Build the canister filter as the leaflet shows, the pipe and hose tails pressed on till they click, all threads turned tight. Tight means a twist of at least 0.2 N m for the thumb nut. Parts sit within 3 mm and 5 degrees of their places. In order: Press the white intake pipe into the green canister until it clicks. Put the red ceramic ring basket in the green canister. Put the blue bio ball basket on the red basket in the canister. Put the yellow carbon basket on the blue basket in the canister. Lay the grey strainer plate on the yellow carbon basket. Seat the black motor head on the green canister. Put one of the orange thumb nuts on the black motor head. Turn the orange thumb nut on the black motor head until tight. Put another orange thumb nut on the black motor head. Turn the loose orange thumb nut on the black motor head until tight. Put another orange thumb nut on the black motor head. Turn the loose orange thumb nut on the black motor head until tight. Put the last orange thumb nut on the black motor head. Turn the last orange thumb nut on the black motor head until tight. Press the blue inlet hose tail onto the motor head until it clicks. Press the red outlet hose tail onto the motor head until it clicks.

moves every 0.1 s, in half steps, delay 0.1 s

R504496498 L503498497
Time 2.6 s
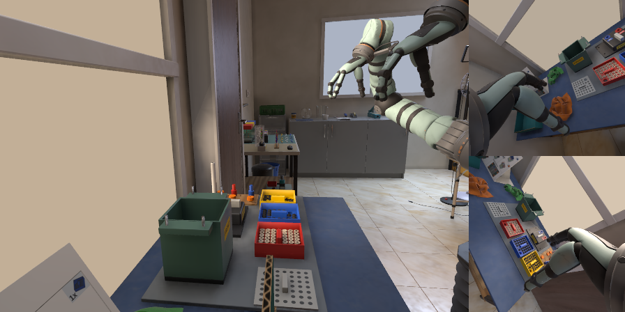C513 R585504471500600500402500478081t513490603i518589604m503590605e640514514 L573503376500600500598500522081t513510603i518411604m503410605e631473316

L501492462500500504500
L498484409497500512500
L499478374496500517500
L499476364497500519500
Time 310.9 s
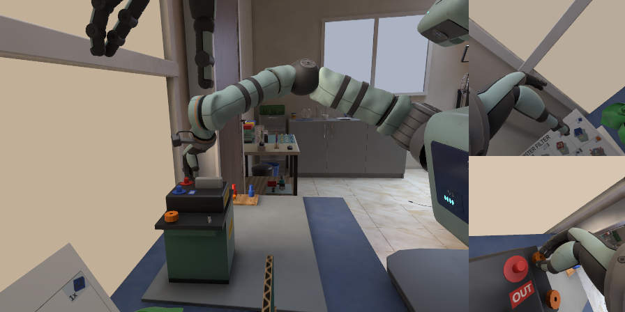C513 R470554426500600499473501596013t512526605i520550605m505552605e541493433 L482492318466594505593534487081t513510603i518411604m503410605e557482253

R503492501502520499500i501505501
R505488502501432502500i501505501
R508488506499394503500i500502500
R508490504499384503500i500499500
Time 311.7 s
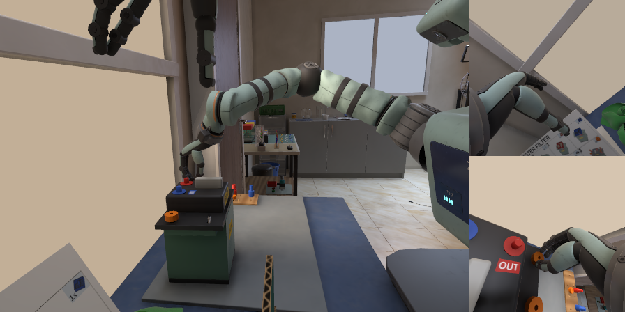C513 R471552425501600500406501535015t512526605i520553606m505553606e554496463 L482492319466594505593534487081t513510603i518411604m503410605e557482253

R502504506498384501500
R502508506498400501500
R501508504496484501500
R502508499498570501500
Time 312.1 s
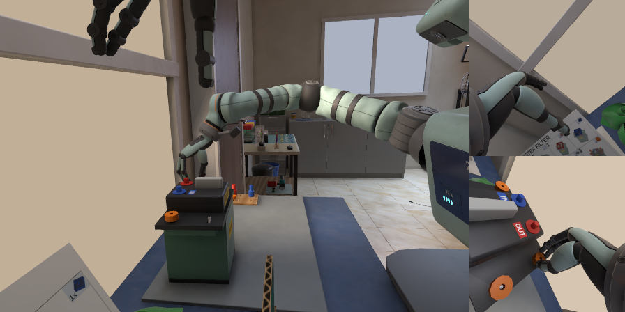C513 R471553426500600501407501464015t512526605i520553606m505553606e557505471 L482492319466594505593534486081t513510603i518411604m503410605e557482253

R503506497500608500500e481444451
R501504497499618498500
R500504500499620498500
R499504503502620499500
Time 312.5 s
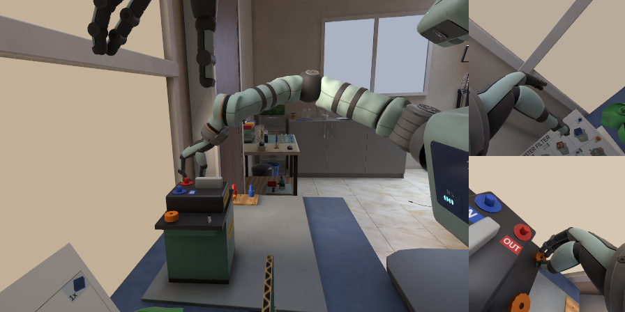C513 R471554426500600499404500529015t512526605i520554606m505553605e554496462 L483491319466594505593534487081t513510603i518411604m503410605e557482253

R499504503502618499500i499498500
R501504502502618499500i499499499
R503504501502620499500
R503502501502612499500m500503502
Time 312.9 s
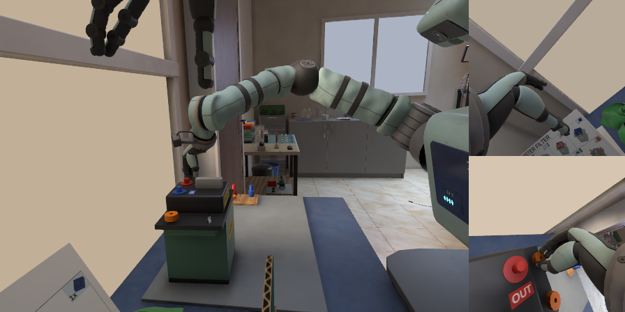C513 R470554426500600499463501593013t512526605i520552605m505551604e544492440 L482492318466594505593534487081t513510603i518411604m503410605e557482253

R502502499502568499500
Rm500504502
Ri501500501
hold
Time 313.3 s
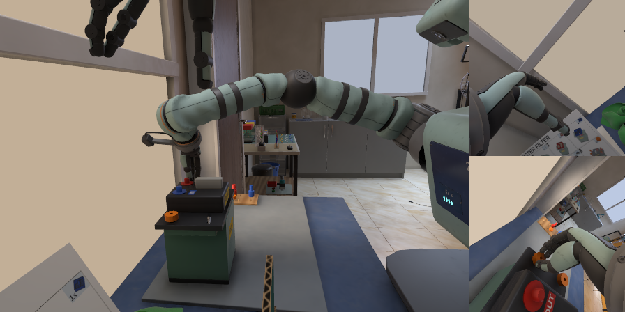C513 R470554426500600500514500599014t512526605i519552605m505552605e538498425 L482492319466594505593534487081t513510603i518411604m503410605e557482253

R504502501500494500500t500498500i500503501m500506502
R504494501500458500500t500492500i500509500m499513502
R507486502498418501500i500511500m499515502
R508486504498398501500i500508500m499514501e541458596
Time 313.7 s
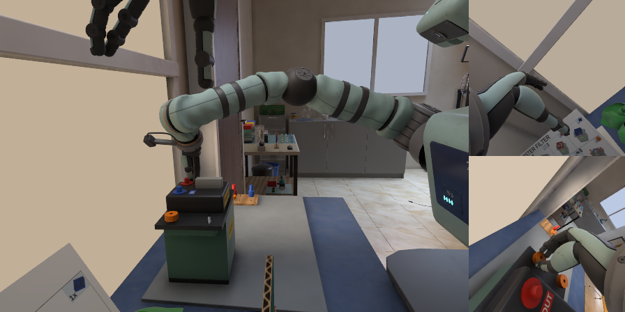C513 R470554425501600500500500600019t512524605i520555606m505555605e540496428 L482492318466594505593534487081t513510603i518411604m503410605e557482253

R508490504498394501500i500502500m500502499
R505496502498394501500m501496499
R503498501498396501500
R503498501498396501500
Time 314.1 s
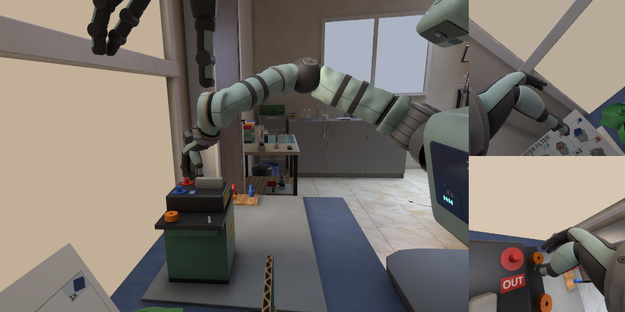C513 R471552426500600500429500570033t512518605i520562606m505565606e549490450 L482492319466594505593534487081t513510603i518411604m503410605e557482253

R503498503498394501500
R502498506498396501500
R502500506498404501500e514548542
R501508504498440501500
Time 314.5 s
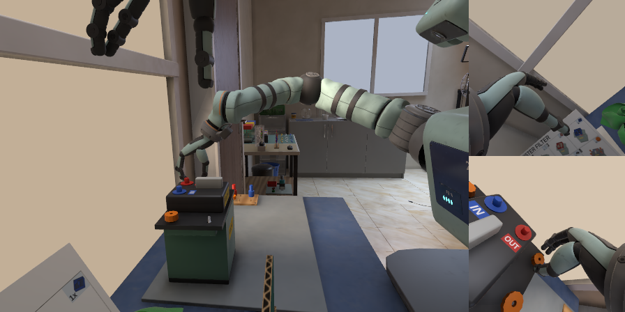C513 R471552426500600501401500489031t512518605i520561606m506561606e557502470 L482492319466594505593534487081t513510603i518411604m503410605e557482253

R500514500498478501500
R499518498
R499518498
hold
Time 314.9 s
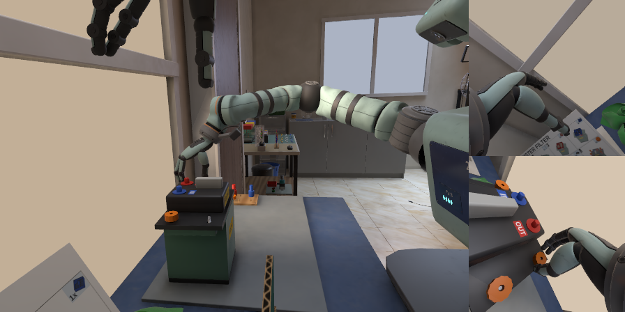C513 R471555426500600500404500471031t512518605i520561606m506561606e557505471 L482492319466594505593534487081t513510603i518411604m503410605e557482253

hold
hold
Rt500506500i500494500m500494500
hold
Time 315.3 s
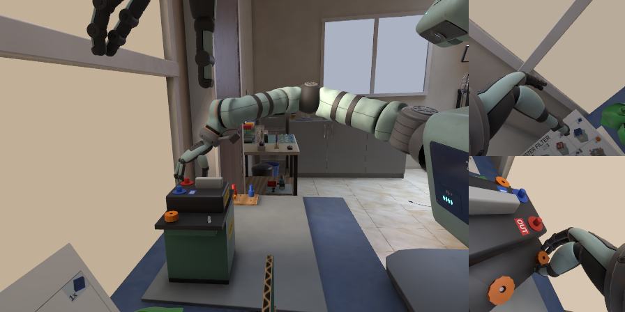C513 R471556426500600500404500471031t512518605i520561606m506561606e557505471 L482492319466594505593534487081t513510603i518411604m503410605e557482253

Rt500506500i500494500m500494500
Rt500506500i500494500m500494500
Rt500500499i500494500m500499500
Ri500493499m500499499
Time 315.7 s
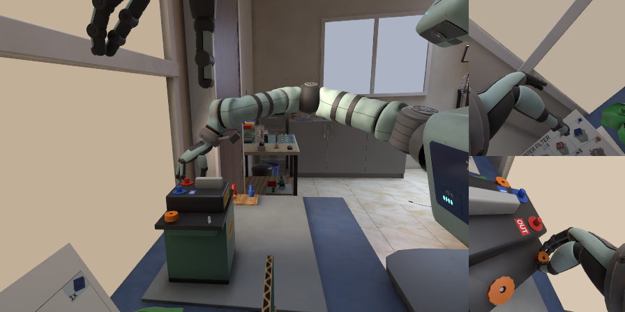C513 R471556426500600500404500471020t512523605i520554606m506556606e557505471 L482492319466594505593534487081t513510603i518411604m503410605e557482253

Rt501509498i499496499m499495498
Rt502520494i498493497m499490496
R504498501t503524492i498491496m499488495
Rm500489496
R503498501500512500500
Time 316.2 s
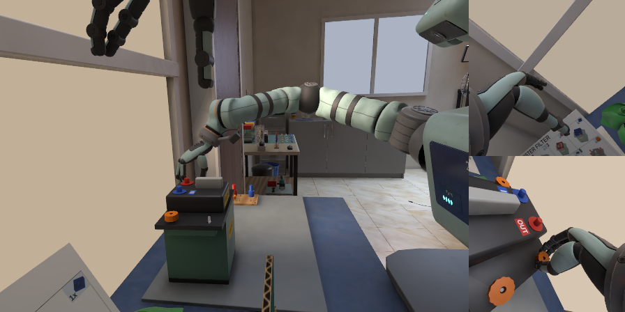C513 R471556426500600500404500471017t512524604i520552605m505555605e557505471 L482492319466594505593534487081t513510603i518411604m503410605e557482253

R504498501500530500500t502521493
R506498500500542500500t502522493i498490497
R508498499500546500500m499487495
R508498499500536500500t504524491i498488496m499485494
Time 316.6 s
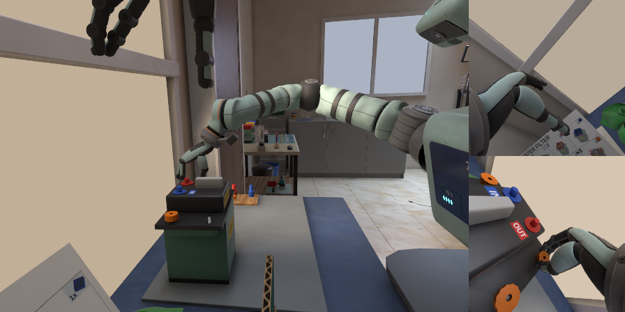C513 R471557426500600500400500490017t512525604i520552605m506556606e556502469 L482492319466594505593534487081t513510603i518411604m503410605e557482253

Rt505526489i498486495m498483492
Rt506527489m498482492
hold
hold
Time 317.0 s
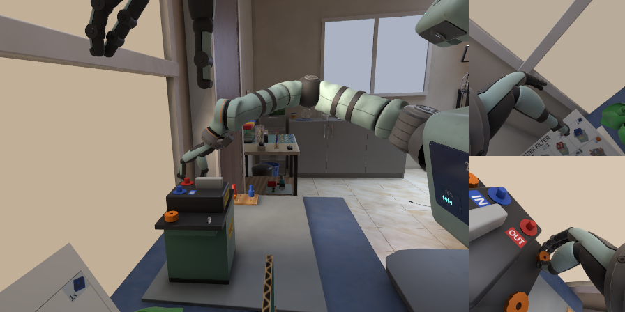C513 R471556426499600499400499506016t511526604i521552605m505557606e556500468 L482492319467594505593534487081t513510603i518411604m503410605e557482253

R504498501502514499500m501481492
R504498501502528499500
R506498500500532500500
R506498500499530498500e486482473
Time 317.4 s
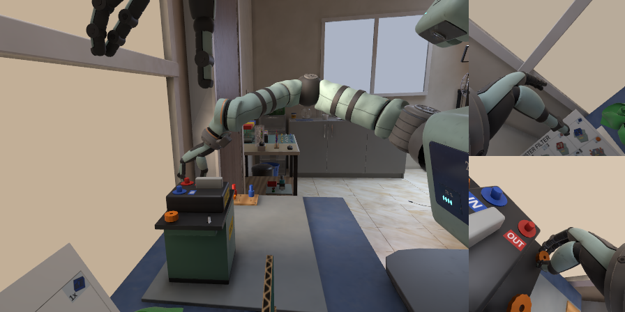C513 R471556426499600500401499516016t511526604i521552605m507557606e555499466 L482492319466594505593534487081t513510603i518411604m503410605e557482253

R506498500499520498500
Rt509526489i496486495m496480491
hold
hold
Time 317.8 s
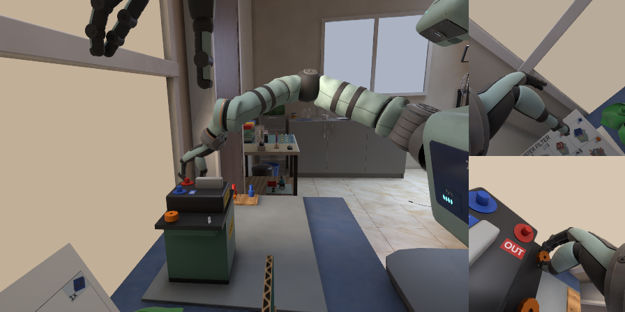C513 R471556426500600500405500530015t509527604i522552605m508558606e554496463 L482492319467594505593534487081t513510603i518411604m503410605e557482253

R506498500500514500500
R506498500500528500500
R504498501499532498500
R506498500499530498500
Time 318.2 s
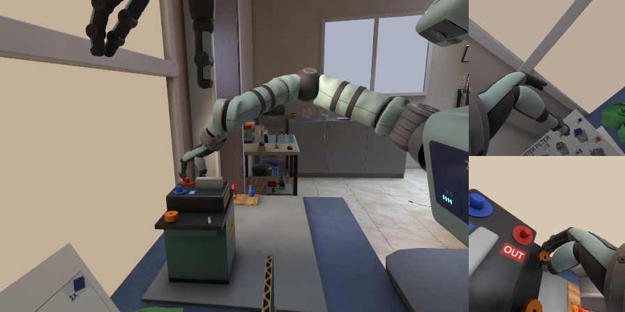C513 R471556426499600500408499539016t511526604i521552606m505557606e553495461 L482492319466594505593534487081t513510603i518411604m503410605e557482253

R506498500500520500500t510526488i497486494
hold
hold
R506498500499514498500
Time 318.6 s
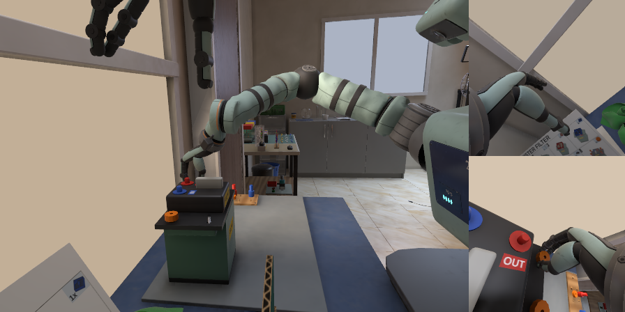C513 R471556426499600500415499552015t510527604i521552605m505557606e551494457 L482492319466594505593534487081t513510603i518411604m503410605e557482253

R504498501499528498500
R504498499502534499500
R504498499502532499500
R506498500499520498500
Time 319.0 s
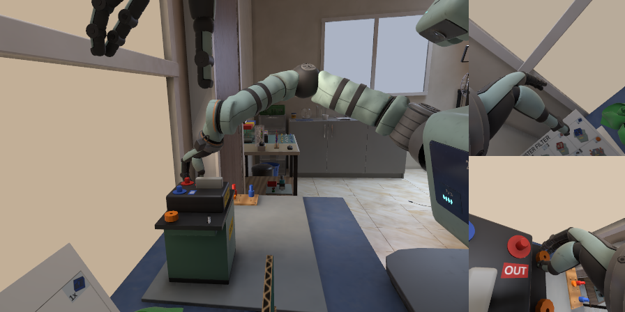C513 R471556426499600500424499565015t510527604i522552605m505557606e549493453 L482492319466594505593534487081t513510603i518411604m503410605e557482253

Rt512526489i496485494
hold
hold
R504498501500514500500t514526489i495485494
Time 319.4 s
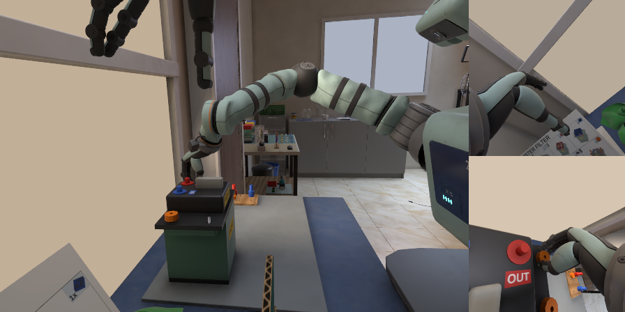C513 R471556426500600500430500571015t509527604i522551605m505557606e548492451 L482492319467594505593534487081t513510603i518411604m503410605e557482253

R504498499500528500500
R504498499499534498500
R506498500499532498500
R506498500500520500500t515527488
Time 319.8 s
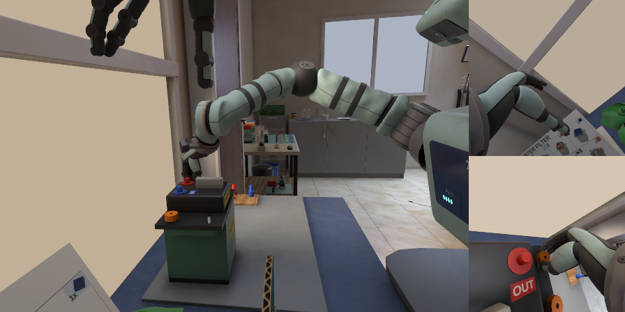C513 R471556426500600500444500583016t509526604i521552605m505557606e546492446 L482492319466594505593534487081t513510603i518411604m503410605e557482253

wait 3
Rt513521492i497489496m500484493
Rt505507498i499496499m500494498
Rt500499500i500501500m500501500
Rt500499500i500501500
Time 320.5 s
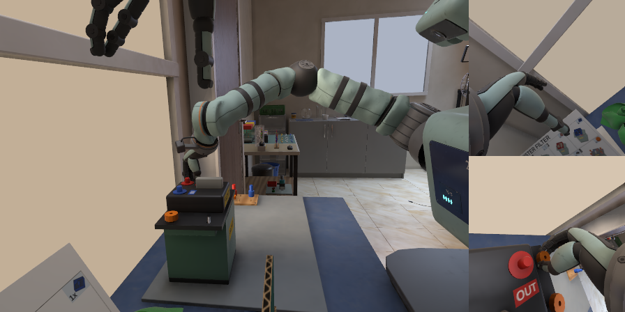C513 R471556426499600500448499586017t509526604i521552605m505558606e545492444 L482492319466594505593534487081t513510603i518411604m503410605e557482253

Rt501498500i499502500m500501500
Rt501497500i499502500m500501500
Rt501493500i499506500m500504499
Rt502493501i499508500m500504499
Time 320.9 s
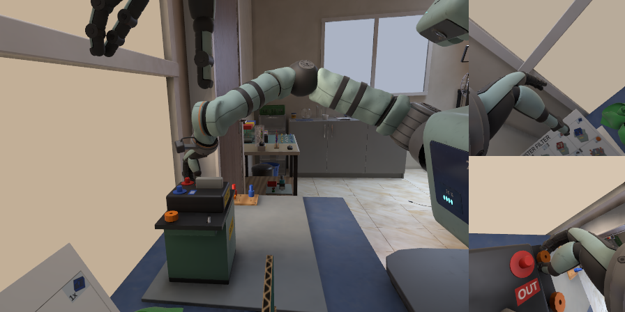C513 R471556425500600500449499586024t509523604i521556605m505562607e545492444 L482492318466594505593534487081t513510603i518411604m503410605e557482253

Rt503495500i499508499m500504498
Ri498505499m500500499
Rt502499500i499501500m500497500
Ri500499500
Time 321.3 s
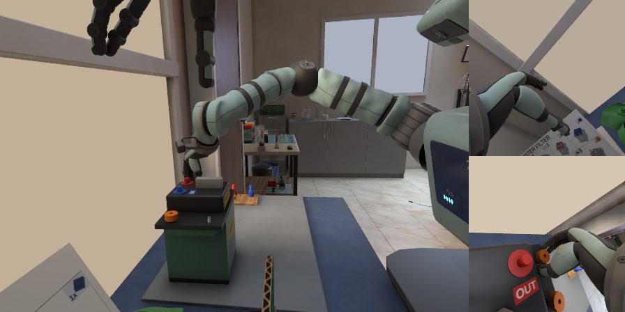C513 R471557426500600500449500586034t512518604i520563605m505565605e545492444 L482492319466594505593534487081t513510603i518411604m503410605e557482253

Rm500497500
R503496501i500498500
hold
hold
R503496501
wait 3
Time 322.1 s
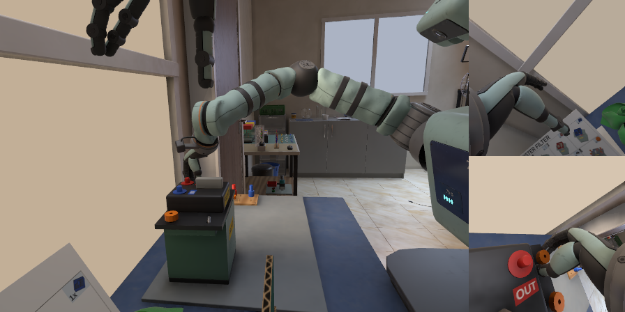C513 R471556425500600500449500586031t512517604i520561605m505561605e545492444 L482492319466594505593534487081t513510603i518411604m503410605e557482253

hold
R504496501
hold
R503496501
R503496501
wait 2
R506472511500498500500t500496500i500505500m500504500
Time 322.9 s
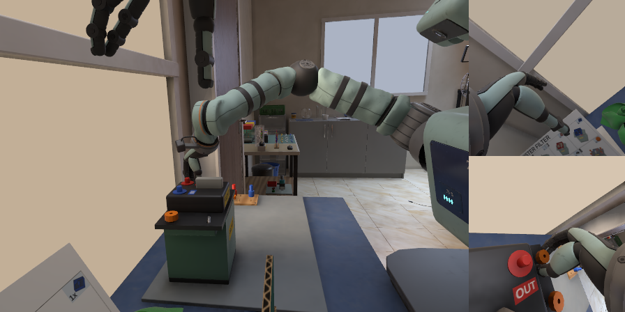C513 R471556425500600500449500586031t512517604i520561605m505561605e545492444 L482492319466594505593534487081t513510603i518411604m503410605e557482253

R509452526500492500500
R521480562500476500500m500504500
R532522599500460500500
R537540619498454501500
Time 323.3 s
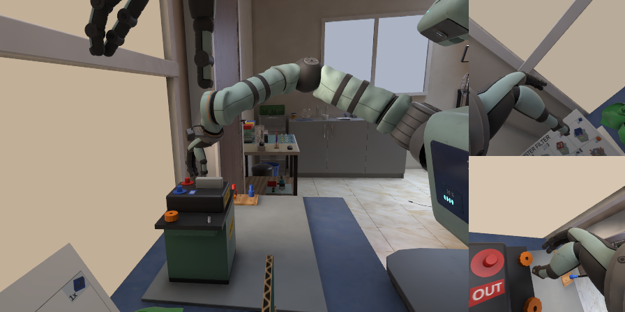C513 R474552435500600500438500579039t512514604i520565605m505565605e550490452 L482492318466594505593534487081t513510603i518411604m503410605e557482253

R535544621498454501500
R536544617500456500500
R537546614500456500500e574540574
R536548612500456500500
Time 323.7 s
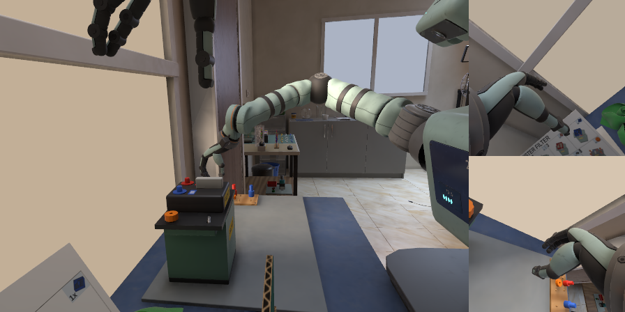C513 R482563461500600500415500553040t512514604i520566605m505566605e566498476 L482492319466594505593534486081t513510603i518411604m503410605e557482253

R534548611500456500500
R532550612500454500500
R534554611500454500500
R535554613500456500500
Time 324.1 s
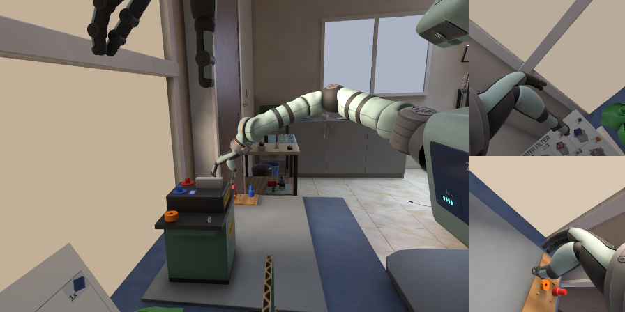C513 R490576489501600499401501517040t512514604i520566605m505566605e583509489 L482492319466594505593534486081t513510603i518411604m503410605e557482253

R531548603501460502500
R519526561503474503500
R508506518
hold
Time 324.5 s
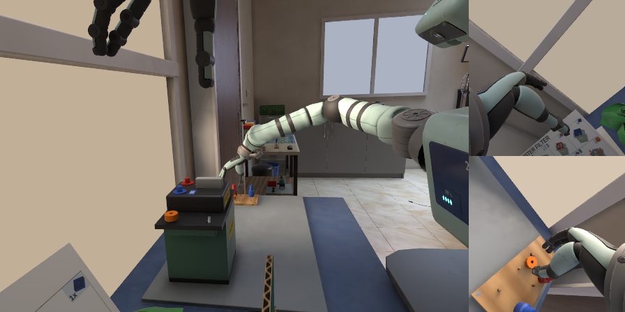C513 R494583504500600500400500498040t512514604i520566605m505566605e585516491 L482492319466594505593534486081t513510603i518411604m503410605e557482253

hold
hold
hold
R501498496
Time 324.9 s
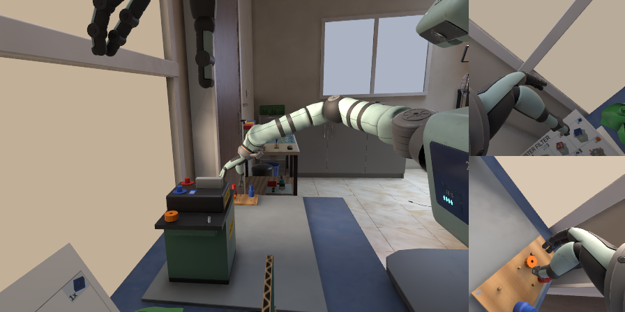C513 R494583504500600500400500498040t512514604i520566605m505566605e585516491 L482492319466594505593534486081t513510603i518411604m503410605e557482253

hold
R501496496
hold
hold
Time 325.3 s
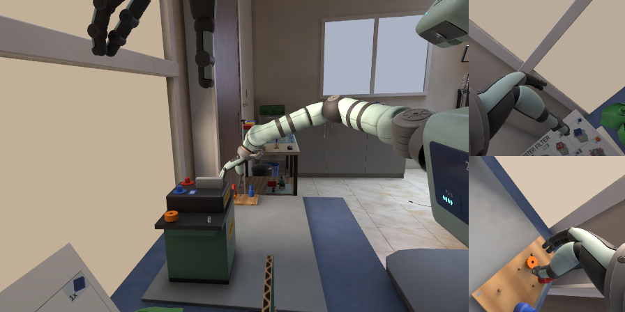C513 R494583504500600500400500498040t512514604i520566605m505566605e585516491 L482492319466594505593534486081t513510603i518411604m503410605e557482253

hold
R502522499499498498500
R500546500
R499548498
R501536497
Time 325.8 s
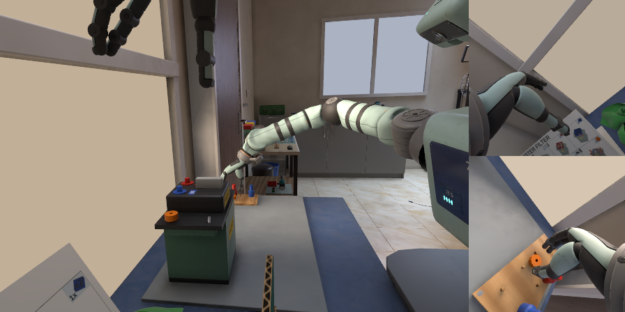C513 R494589504501600500400501497040t512514604i520566605m505566605e583519491 L482492319466594505593534487081t513510603i518411604m503410605e557482253

R503520497
hold
hold
hold
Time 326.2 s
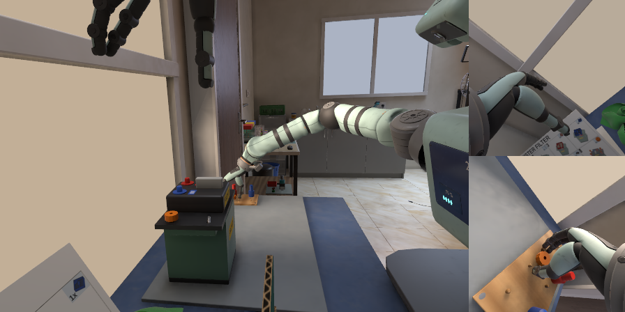C513 R493594503500600500400500497040t512514604i520567605m505566605e582521491 L482492319466594505593534487081t513510603i518411604m503410605e557482253

Rt500504500i500500501m500497500
Rt500506500m500495500
hold
Rt500505500m500495500
Rt500504500i500500499m500495500
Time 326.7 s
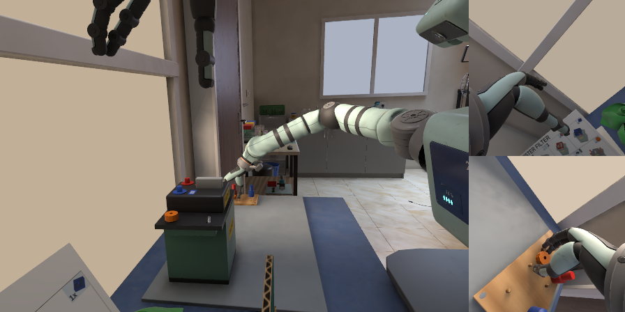C513 R494594503500600500400500497034t512518604i520567606m505562605e582521491 L482492319466594505593534487081t513510603i518411604m503410605e557482253

Rt500504500m500495500
Rt500504500m500495500
Rt500504500m500495500
Rt500502499i500498500m500499499
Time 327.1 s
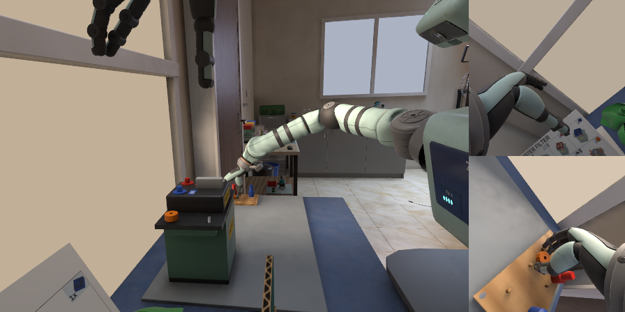C513 R493594503500600500400500497027t513522605i520567605m505556605e582521491 L482492319466594505593534486081t513510603i518411604m503410605e557482253

Rt501510497i500494500m500496498
Rt502517494i499491499m500493496
Rt501512497i499492500m500493498
R504492499t500511497i499492499m500491497
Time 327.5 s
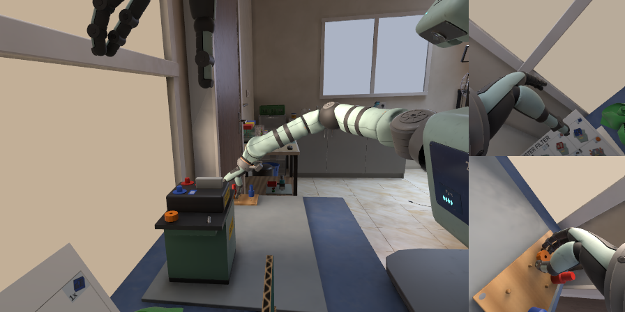C513 R493594503500600500400500497023t514526603i520566605m505557605e582521491 L482492319466594505593534487081t513510603i518411604m503410605e557482253

R504466494500498500500t500511496i499492499m500489496e499482498
R502436482500492500500t500513496i499491499m500487495e506468498
R498420444500476500500t499510497i500498500m499489496
R495420405500462500500t499509498m499488496
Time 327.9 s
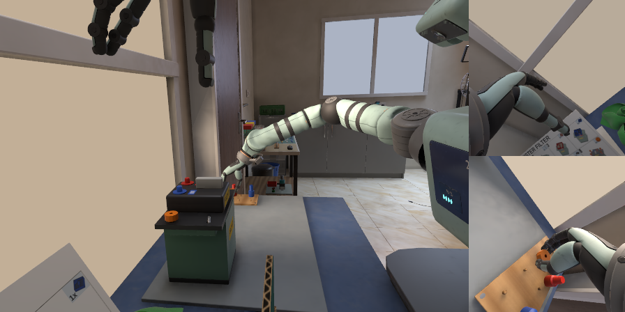C513 R493584498500600500401500488019t514527603i519558604m506558605e584516491 L482492319466594505593534486081t513510603i518411604m503410605e557482253

R493420388500454500500t499511497i500499500m499487496
R494422384500450500500t499513496i500498500
R494422384498450501500t499516494i500497499m500487495
R494422384498452501500e469482483
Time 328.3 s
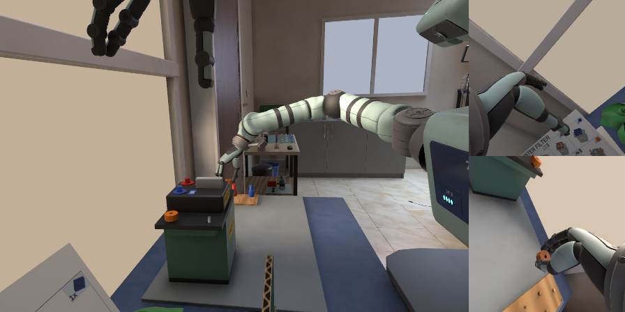C513 R492569477500600501409500459018t514526604i519557605m505557606e584512490 L482492319466594505593534487081t513510603i518411604m503410605e557482253

R494422384498452501500t499518494i499496499m500485494e459478478
R494422384499450498500t499517494e448480471
R493422382499450498500e441480465
R494424384498452501500
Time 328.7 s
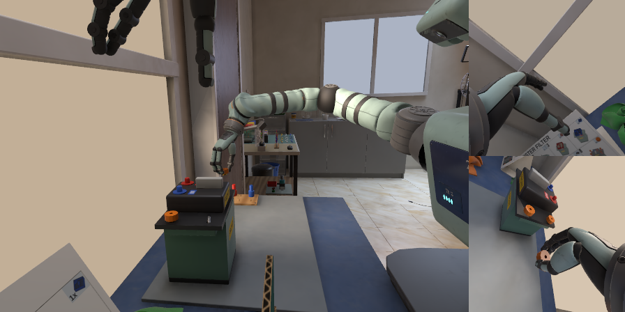C513 R490553452500600501430501428018t513527604i519556604m505557606e577507486 L482492319466594505593534487081t513510603i518411604m503410605e557482253

R493422386498452501500
R493424386498452501500
R494426386500452500500t499511497i501500500m499487495e424496437
R496434383500450500500e417514425
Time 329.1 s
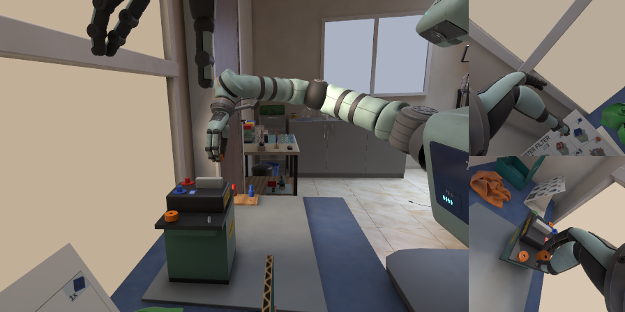C513 R488537426500600500461500408018t513527604i519556604m506557606e564503476 L482492319466594505593534487081t513510603i518411604m503410605e557482253

R494462377498448501500e411536414
R493496375498448501500t499514496i500499500e414550403
R495538386500452500500t500516495i499498500m500487495e427564405
R497572398500456500500t500518494i499497499m500486494e444566411
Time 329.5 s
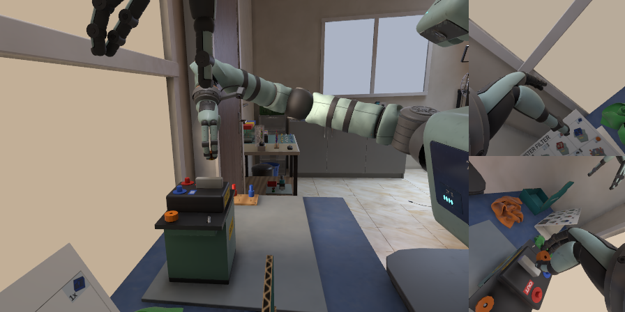C513 R486532399500600500499500400018t513526604i520557604m505556606e546509458 L482492319466594505593534487081t513510603i518411604m503410605e557482253

R497592406498460501500m500485494e457560418
R497590418499466503500
R501556453501480502500
R504516486
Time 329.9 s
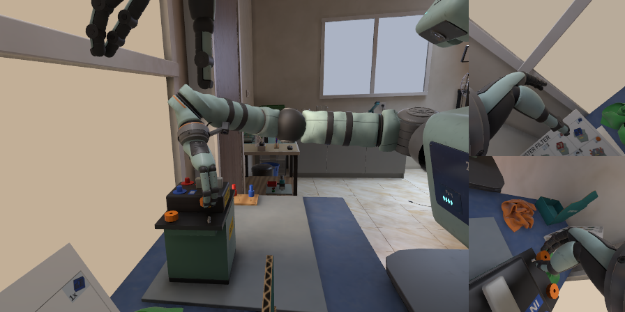C513 R485551380500600500527500404018t513526604i519556604m505556606e536522440 L482492319466594505593534487081t513510603i518411604m503410605e557482253

R504498501498498501500t499515495i500499500m499486494
R504496505498500501500t498512496i500501500m499488495
hold
R503498503
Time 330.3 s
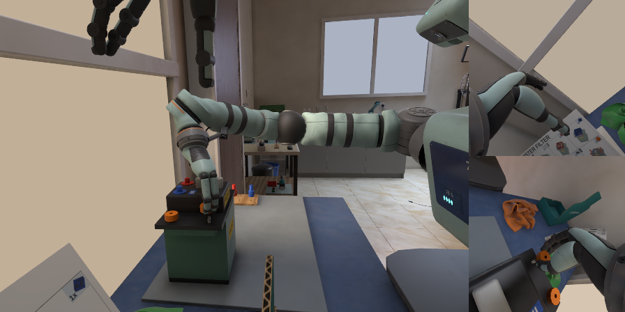C513 R485552379500600500528500404018t513526604i519557604m505556606e535523438 L482492319466594505593534487081t513510603i518411604m503410605e557482253

R504502505
R504504507t499507498i500502500m500490496
R504506507
R504508505
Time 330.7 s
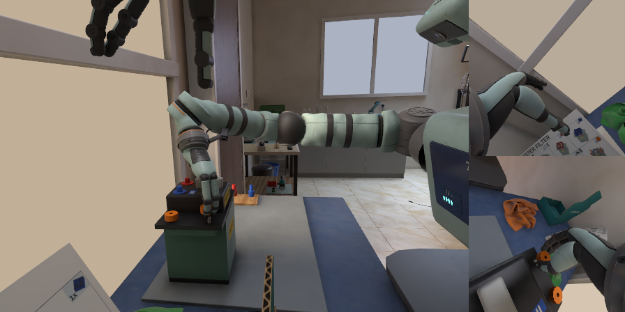C513 R485553380500600500528500404019t512525604i519558604m505556606e536524440 L482492319466594505593534487081t513510603i518411604m503410605e557482253

R503510503i500501501
R503510501
R503510501t499510497
R503510501t500513497i500498500
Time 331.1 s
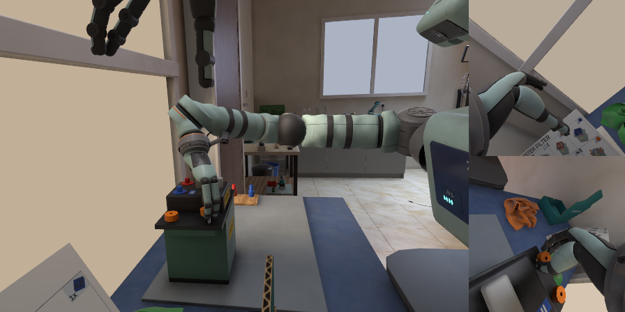C513 R485555380500600500528500404021t512524604i519559605m505555604e536525440 L482492318466594505593534487081t513510603i518411604m503410605e557482253

Rt500515496i500497499m500491498
Rt501518495i500496499m500490497
Rt502520494i500496499
Rt502521493m500488496
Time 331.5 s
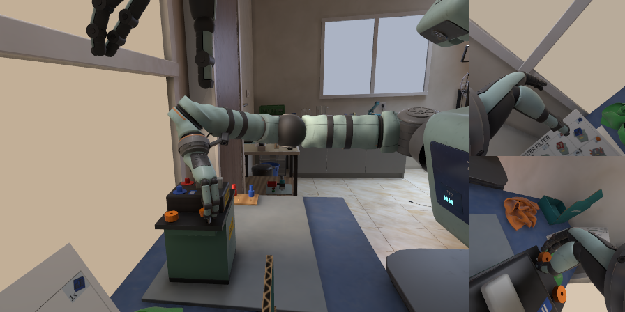C513 R485555380500600499528499404019t511524604i519556604m505555604e536526440 L482492319466594505593534487081t513510603i518411604m503410605e557482253

R504498501
R504492501501500502500
R504492501501500510500
R508494499506500517500
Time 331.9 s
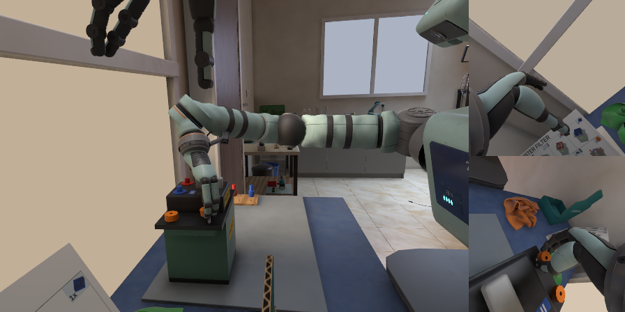C513 R485554380498600500528500404017t512526604i520555604m505556606e536525440 L482492319467594505593534487081t513510603i518411604m503410605e557482253

R510494499507500519500t500512497i499500500m500488496
R508496499507500519500m500488495
R508496499507500519500
R508496499506500517500
